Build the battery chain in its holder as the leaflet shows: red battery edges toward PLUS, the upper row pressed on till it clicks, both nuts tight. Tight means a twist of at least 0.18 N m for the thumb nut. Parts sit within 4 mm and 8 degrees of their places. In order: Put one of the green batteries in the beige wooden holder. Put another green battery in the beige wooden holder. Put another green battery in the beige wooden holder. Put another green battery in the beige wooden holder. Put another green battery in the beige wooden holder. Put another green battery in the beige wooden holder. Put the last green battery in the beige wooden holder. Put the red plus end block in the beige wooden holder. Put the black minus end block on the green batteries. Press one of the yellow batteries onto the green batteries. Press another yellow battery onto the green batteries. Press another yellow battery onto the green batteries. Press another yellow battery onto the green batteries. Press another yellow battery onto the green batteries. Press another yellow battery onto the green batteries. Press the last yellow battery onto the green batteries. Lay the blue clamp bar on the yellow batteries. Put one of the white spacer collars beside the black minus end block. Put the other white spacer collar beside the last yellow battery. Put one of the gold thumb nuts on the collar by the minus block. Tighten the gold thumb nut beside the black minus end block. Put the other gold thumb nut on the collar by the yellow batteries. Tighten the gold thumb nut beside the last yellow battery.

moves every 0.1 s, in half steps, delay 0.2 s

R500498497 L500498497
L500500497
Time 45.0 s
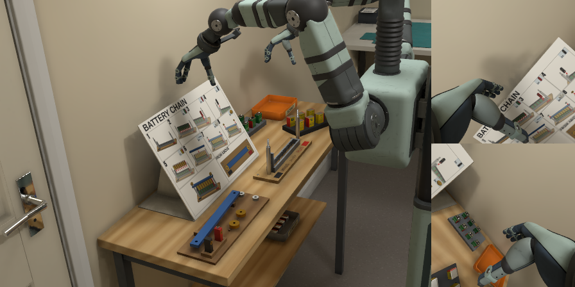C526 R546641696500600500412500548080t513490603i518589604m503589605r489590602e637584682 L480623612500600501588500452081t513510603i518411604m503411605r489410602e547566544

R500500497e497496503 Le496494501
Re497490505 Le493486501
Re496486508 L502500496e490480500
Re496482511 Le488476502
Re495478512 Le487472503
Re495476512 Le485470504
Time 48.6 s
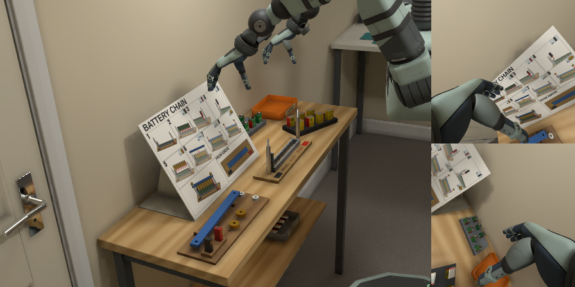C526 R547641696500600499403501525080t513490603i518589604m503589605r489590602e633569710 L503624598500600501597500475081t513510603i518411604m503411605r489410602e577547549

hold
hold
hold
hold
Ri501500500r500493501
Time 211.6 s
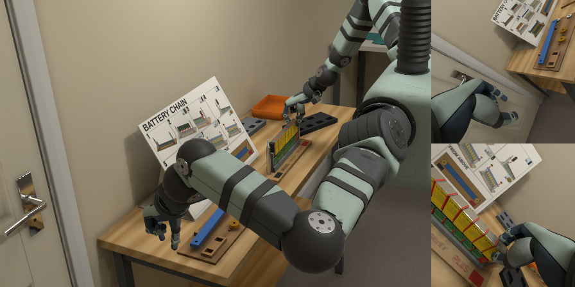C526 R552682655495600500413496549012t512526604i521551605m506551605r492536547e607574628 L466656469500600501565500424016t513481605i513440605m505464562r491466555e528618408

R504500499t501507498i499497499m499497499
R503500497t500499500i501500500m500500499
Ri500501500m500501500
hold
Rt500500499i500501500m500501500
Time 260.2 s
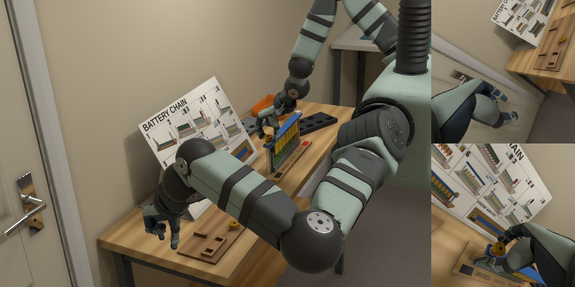C526 R528672608500600500420500560034t512516605i520563605m505563605r492534555e576559596 L465656469500600501565500424016t513481605i513440605m505464562r491466555e528618408

R503500503502420499500
R501500502502414499500
R501500502500402500500
R501500502500392500500
R503500503502388499500
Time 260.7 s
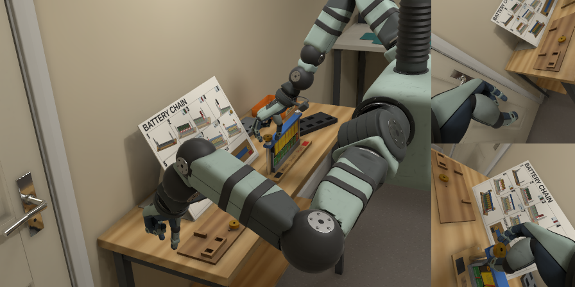C526 R528672607500600500400500492034t512516605i520563605m505563605r492534555e590563613 L466656469500600501565500424016t513481605i513440605m505464562r491466555e528618408

R503500503502386499500
R501500502500386500500
R502498499500388500500
R503498500502388499500
R503498500502388499500
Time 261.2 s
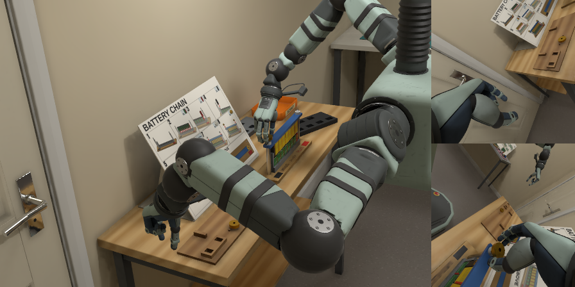C526 R528672608499600500460499408034t512516605i520563605m505563605r492534555e585572618 L465656469500600500565500424016t513481605i513440605m505464562r491466555e528618408

R503498497502388499500
R504500499502390499500t500503500i500497500m500498501
R503500500502390499500t500507500i500494500m500495501
R502498499502404499500t500510500i500491500m500491500
R502498499502440499500t500505500i500495500m500494500
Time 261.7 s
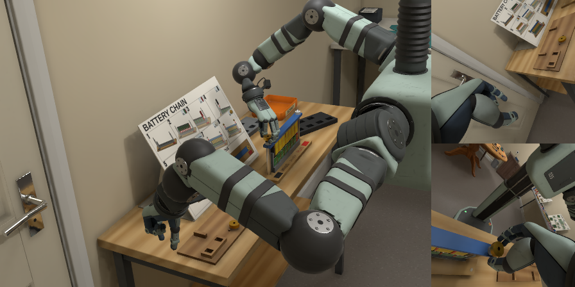C526 R528672608499600499562500421031t513517605i520561605m505561605r492534555e565582607 L465657469500600500565500424016t513481605i513440605m505464562r491466555e528618408

R504498499502474499500t500500499i500500499m500494500
Rt500504499i500496499m500499499
R505500503500510500500t501511497i499493498m500497498r500500498
R503500503498532501500t501512497
R504500502500558503500t502512497m500497498r500500497
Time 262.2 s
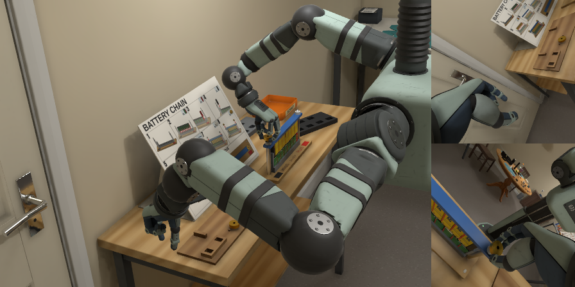C526 R528671608500600500587500450020t512522604i520557605m505554605r492534555e557584596 L465656469500600500565500424016t513481605i513440605m505464562r491466555e528618408

R506500501500588503500t503510498
R506500501498608501500m500496499r500500498
R506500501497614500500t504513497i499493499m500496499r500500498
R507500499497616500500t504515496r500500498e577468553
R507502499498616501500t505516495i499493498m500495498r500500498
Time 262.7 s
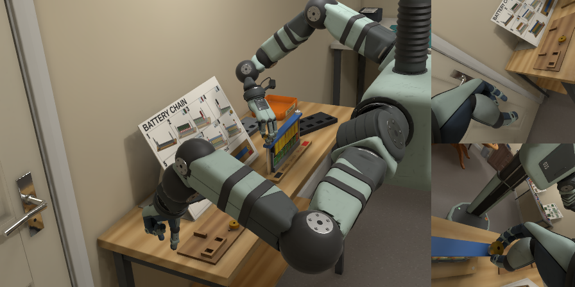C526 R527671608499600500530501405019t511523604i520556605m505553604r492534551e567581609 L465657469500600500565500424016t513481605i513440605m505464562r491466555e528618408

R509502498498616501500r500501498
R507502496497616500500r500501498
R509502495497616500500
R508502494498614501500
R508502494498612501500t507516495r500501499
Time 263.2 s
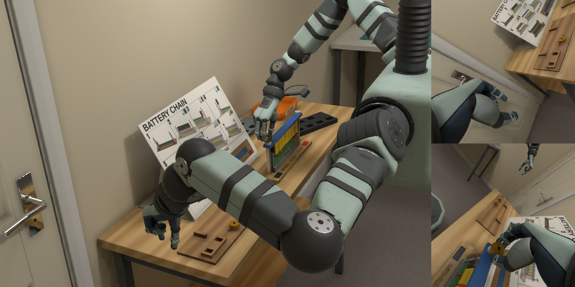C526 R527671608500600500428500430018t510523604i519555605m505553604r492535548e587571618 L465656469500600500565500424016t513481605i513440605m505464562r491466555e528619408

R506502492498604501500
R505502493497598500500e470478463
R504500492497590500500t508514496i499492498e450480448
R502500493498582501500
R501500492500580503500
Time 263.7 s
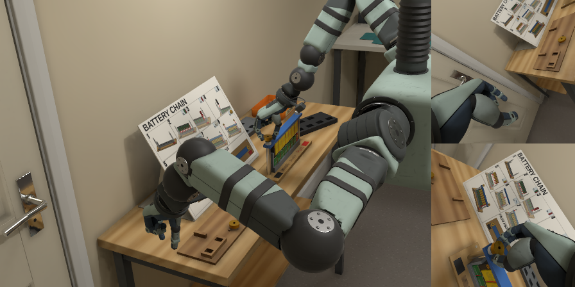C526 R528672609500600500405500531018t511524604i520556605m505554605r492536547e587562610 L466656469500600500565500424016t513481605i513440605m505464562r491466555e528618408

R501500492500582500500e424500410
R499500493500582500500e436514431
R498500494498588501500
R496500495498602501500
R497500497500612503500
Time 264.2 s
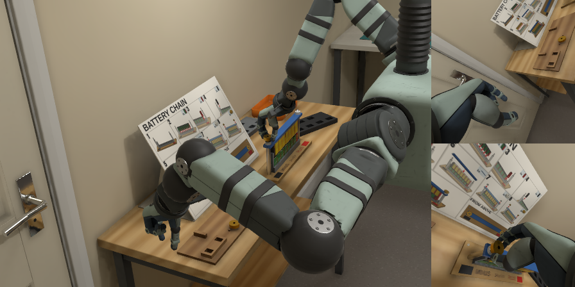C526 R529672609500600500447500585018t512524604i520557605m505554605r492536547e572561593 L466656469500600500565500424016t513481605i513440605m505464562r491466555e528618408

R497500497500616503500
R497500500498616501500
R498500501498616501500
R500500503500616500500
R501500504498616501500
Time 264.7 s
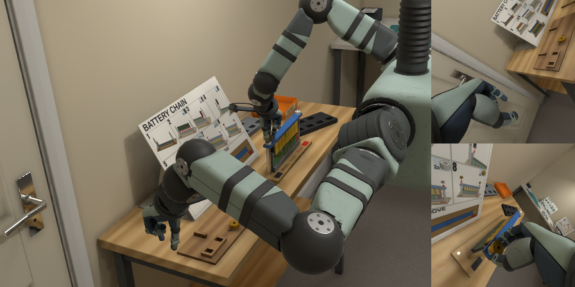C526 R529672608500600499549501587018t513524604i520557605m505553605r492536547e559571583 L465656469500600501565500424016t513481605i513440605m505464562r491466555e528618408

R501500504500598503500e475552505
R501500504500552500500
hold
R502500506501502502500
hold
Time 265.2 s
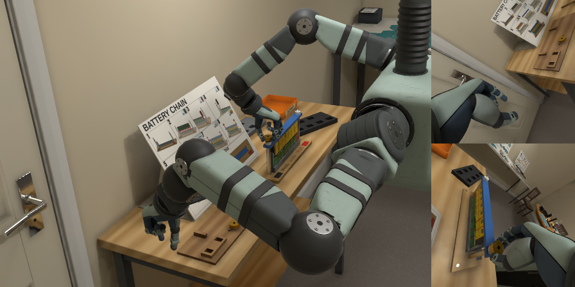C526 R528672608500600499596500528018t513523604i520556605m505553604r492536547e552584584 L465656469500600501565500424016t513481605i513440605m505464562r491466555e528618408

Rt504515496i499491498m500496499
R504500502500500500500
hold
R503500503
hold
R503500500
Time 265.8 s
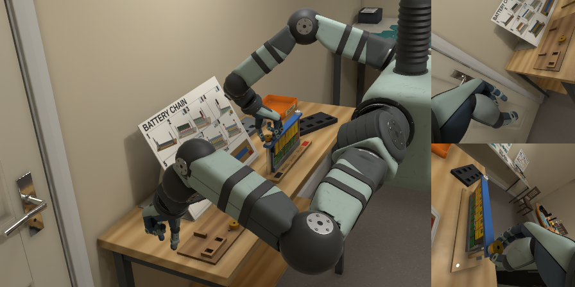C526 R528672608500600499596500527018t513523604i520556605m505553605r492536547e552584584 L465656469500600500565500424016t513481605i513440605m505464562r491466555e528618408

hold
R504500502
hold
R503500500t502515495
hold
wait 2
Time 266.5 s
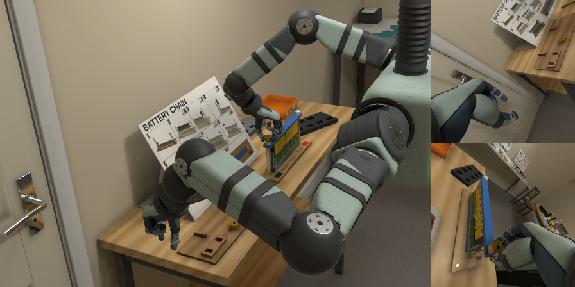C526 R528672607500600500596500527018t513524604i520557606m505553605r492536547e552584584 L465656469500600501565500424016t513481605i513440605m505464562r491466555e528618408

R504500505500498500500t502513497m500497499
R504500507t501506499i500496499m500499500
R504500507501498502500t501500500i500501500m500501500
R502500506501494502500t501500500
R502500506500474500500t501500500i500501500m500501500
R503500503500450500500t501500500i500501500m500501500
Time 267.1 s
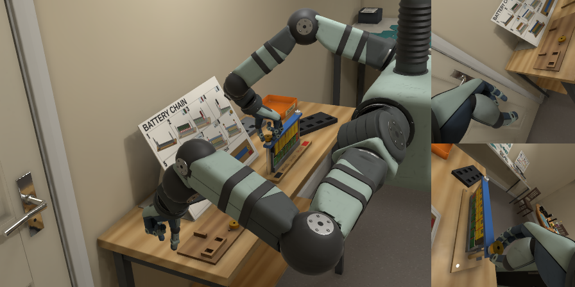C526 R528672608500600500596500529020t513522604i520557606m505554605r492536547e552584584 L465657469500600501565500424016t513481605i513440605m505464562r491466555e528618408

R503500500500422500500t501499500i500502500m500502500
R503498500503398500500t500495500i500505500m500506500r500499501
R502498499503388500500t499493500m501508500r500499504
R502498499500388500500t499495500m501505500r500498505
R502498499500390500500t500499500r500499505
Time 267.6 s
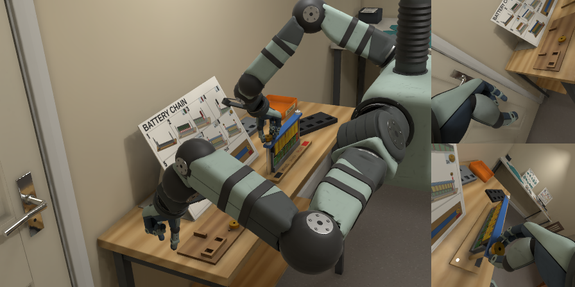C526 R528672608500600500564500577027t514520605i520560606m505558605r492536547e556574581 L465657469500600500565500424016t513481605i513440605m505464562r491466555e528618408

R503498500503390500500r500500504
R503500500503390500500t500501500r500500503
R502500499500394500500
R501500502500404500500r500500501e555482574
R503500503501414502500
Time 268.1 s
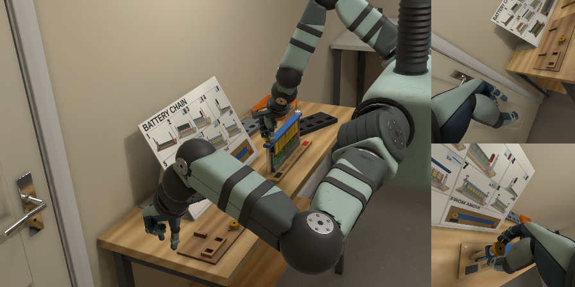C526 R528672608500600500462500593034t513516605i520563606m506563605r492534554e567562584 L465656469500600501565500424016t513481605i513440605m505464562r491466555e528618408

R503498503501420502500
R503500503502420499500
R503500503502420499500
R501500502500414500500
R501500502500400500500
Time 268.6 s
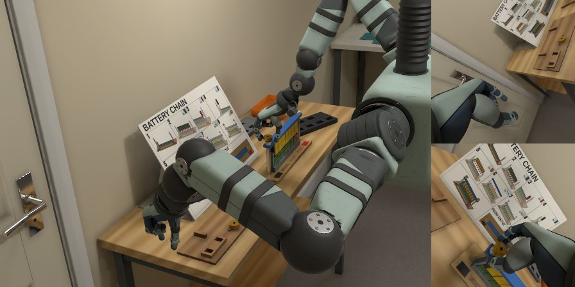C526 R528672608500600500406500534034t513516605i520563606m506563605r492534555e584561606 L465656469500600501565500424016t513481605i513440605m505464562r491466555e528618408

R501500502502390499500
R501500502502388499500
R501500502500388500500
R503500500502386499500
R503498500502386499500
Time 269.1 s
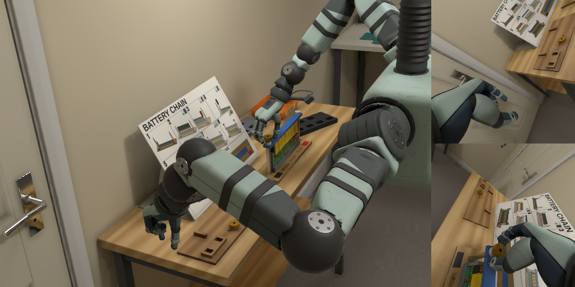C526 R528672608500600500418500443034t513516605i520563606m506563605r492534555e591569618 L466656469500600501565500424016t513481605i513440605m505464562r491466555e528618408

R503498500502388499500
R504498499502388499500
R503498497502388499500
R502498499502388499500t500503500i500496500m500497500
R503498500502388499500t500507500i500493500m500494500
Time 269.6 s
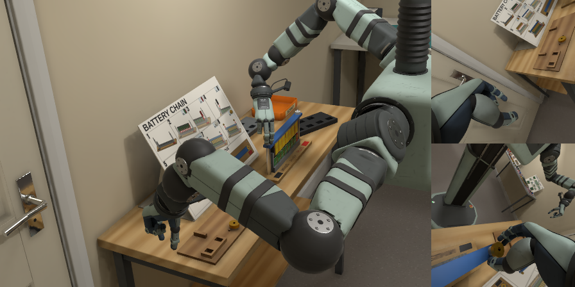C526 R528672608499600500523500403034t513516605i520563606m506563605r492534555e569580610 L465656469500600500565500424016t513481605i513440605m505464562r491466555e528618408

R503498500502404499500t500509500m500491500
R502498499502442499500t500505500i500493500m500495500
R503500500502474499500t499499500i500498500m500495500
Rt500504499i499495499m499498499
R504500502500510500500t501511497i499492498m499497498r500500498
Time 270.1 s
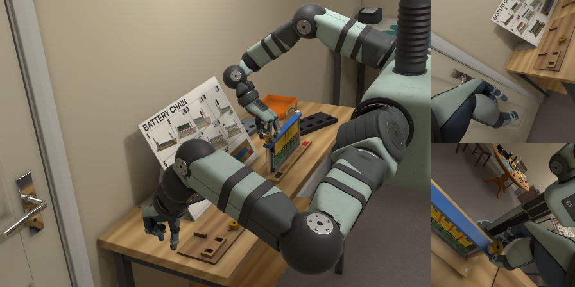C526 R527671608499600500585500448022t513522605i520558606m506555605r492534555e557584597 L465657469500600501565500424016t513481605i513440605m505464562r491466555e528619408

R504500502498534501500t501515496i499492497m500496498
R504500502498560501500t502511497i499493498m500497499r500500498
R504500502498588501500r500500498
R506500501498606501500r500500498
R507502499498614501500t504513497i499492498m500496499r500500498
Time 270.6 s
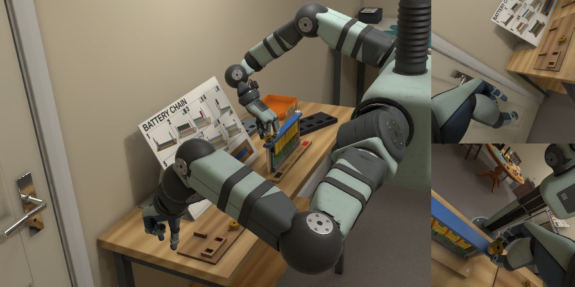C526 R527672608499600500566500425019t511523604i520556606m505554605r492534553e564583606 L465657469500600500565500424016t513481605i513440605m505464562r491466555e528618408

R507502499498616501500t504515496r500500498e576466552
R507502499497616500500t505516495m500496498r500500498
R509502498497614500500r500500498
R507502496498614501500t506516496r500501498
R509502495498614501500
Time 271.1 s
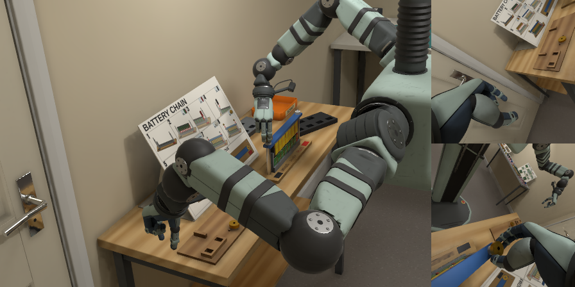C526 R527672608499600500475500403019t510523604i520555605m505553605r492534550e580575617 L465656469500600501565500424016t513481605i513440605m505464562r491466555e528618408

R508502494497616500500
R508502494497612500500t508515496i499492498r500501499
R506502492498604501500
R504502492498598501500e470480463
R504500492498588501500e450482448
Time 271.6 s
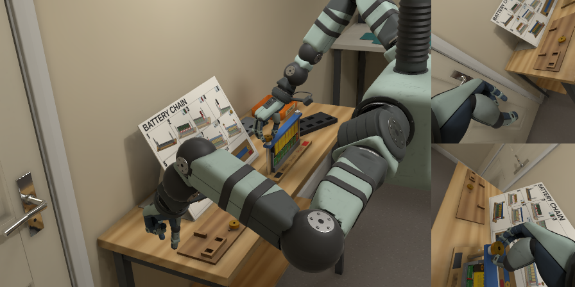C526 R528672609500600500403500477019t510523604i520555606m505554604r492535548e593566617 L466656469500600500565500424016t513481605i513440605m505464562r491466555e528618408

R504500492498582501500e429480426
R501500492500580500500e418486409
R501500492500580500500e423500413
R499500493498584501500t507515496i498490497e434514432
R498500494498590501500
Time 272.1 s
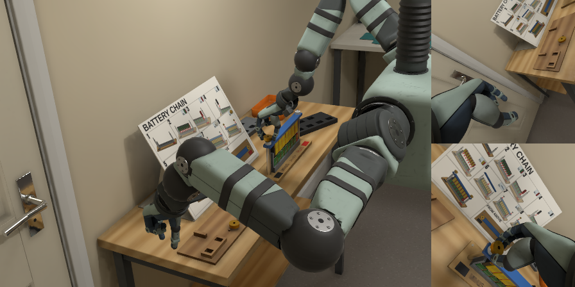C526 R529672609500600500423500564019t511524604i521556606m505554604r492536547e575560597 L466656469500600500565500424016t513481605i513440605m505464562r491466555e528618408

R498500494498602501500
R496500495500612503500
R496500498501614502500
R497500500500614500500
R498500501498616501500
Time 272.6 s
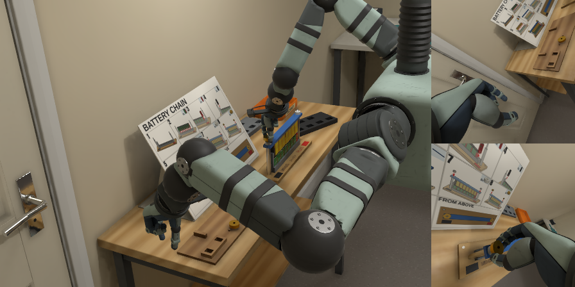C526 R529672608500600499497501600019t513524604i520556606m505554604r492536547e563566585 L466656469500600500565500424016t513481605i513440605m505464562r491466555e528618408

R500500503498616501500
R500502503498614501500
R501500504500596503500e473550499
R501500504501552502500
hold
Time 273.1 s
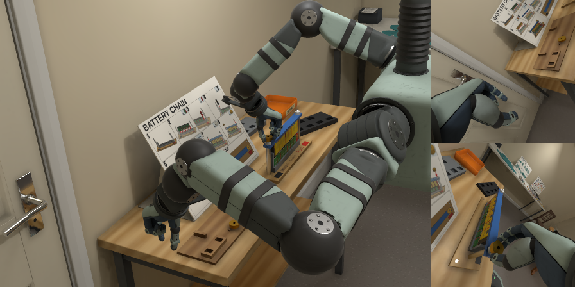C526 R528672608500600499587500549019t513523604i520556606m505554604r492536547e553581585 L465657469500600501565500424016t513481605i513440605m505464562r491466555e528618408

R502500506500502500500
hold
hold
R504500502m500497499
hold
